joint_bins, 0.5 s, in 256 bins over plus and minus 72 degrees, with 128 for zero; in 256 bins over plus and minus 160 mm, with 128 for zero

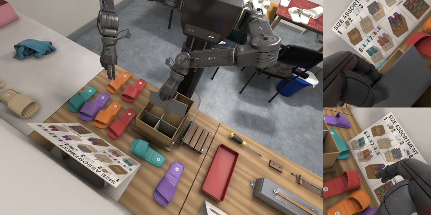R joints 121 74 -123 110 85 -49 20, 521 -320 1087, 0 0 -100, 95 32 0, 81, tips 13 -8 104, 20 86 105, 5 87 105, -8 33 56, -18 33 50. L joints 105 11 -115 101 57 -60 88, 524 -59 1021, 4 3 -100, -96 29 -3, 0, tips 14 -33 104, 21 -46 105, 7 -43 105, -8 -36 47, -18 -35 43. Torso joints 786. Base. Camera 978 17 1690, -51 -9 -86, -35 93 11

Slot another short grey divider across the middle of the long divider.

128 128 128 128 128 128 128 255 128 128 128 128 128 128 128 128 128 128 128 128 128 128 128 127 130 128 129 127 130 129 0 128 128 128 128 128 128 128 128 128 128 128 128 128 128 128 128 128 128 128
